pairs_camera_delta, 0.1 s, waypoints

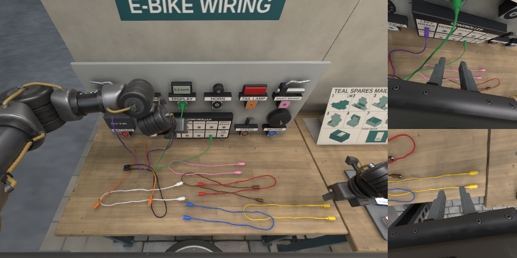R 490 242 625, -1 54 84, 99 -8 7, 28. L -52 2 688, 28 12 95, 96 -1 -28, 28. Base. Head 0 52. Camera 1594, 0 -62 -78

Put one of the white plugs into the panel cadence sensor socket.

R: position x=-1 y=-1 z=+0 rotation rx=+0.1 ry=+0.6 rz=+0.4 | L: position x=-29 y=+112 z=+24 rotation rx=-6.2 ry=+13.8 rz=+27.4 | base forward=+0 left=+0 turn_left=+0.0 | head pan=-0.8 tilt=+0.3
